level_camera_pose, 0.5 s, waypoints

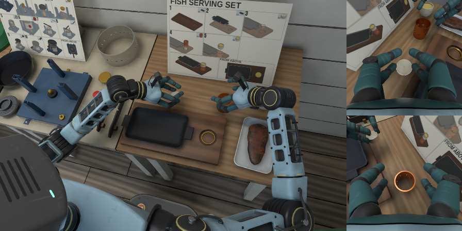R 72 771 453, -57 64 51, 67 1 74, 74, tips 19 -46 131, 19 45 131, -19 45 131, -19 -45 131. L -100 779 476, 78 59 23, 27 1 -96, 12, tips 19 16 129, 19 -12 128, -19 -24 131, -19 24 131. Base. Camera 872, -13 89 44, 99 14 0
R518693363443564551567501574074t500500500i500500500m500500500r500500500 L475695369578559523527501404012t500500500i500500500m500500500r500500500 B500500500

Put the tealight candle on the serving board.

R518693363443564551567501574076t500499500 L493698341580559507509500400011i500501500m500513496r500488496
